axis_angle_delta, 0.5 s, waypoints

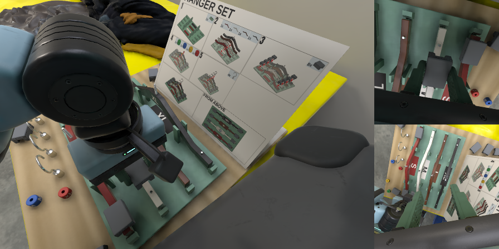R 555 -139 458, 13 18 -97, 59 -81 -7, 46. L 367 -35 119, 0 2 -100, -9 100 2, 36. Base. Head -34 52. Camera 217 -42 411, 51 -34 -79, -56 -83 0

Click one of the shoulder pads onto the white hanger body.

right position: 0.0 0.0 0.0
left position: -0.1 0.0 -1.9; rotation: -0.98 0.10 0.15 0.2; gripper: 0.0
base: 0.0 0.0 0.0
